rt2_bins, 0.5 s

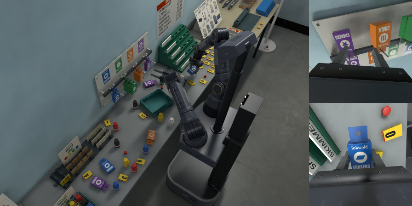R 386 -444 82, 8 7 -99, -96 28 -6, 53. L 584 -155 181, 97 21 10, -22 94 25, 64. Base. Camera -203 1014 1533, 35 -53 -77, -83 -56 0

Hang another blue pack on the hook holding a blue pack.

0 143 177 152 137 97 173 140 107 186 125 186 173 135 107 128 128 128
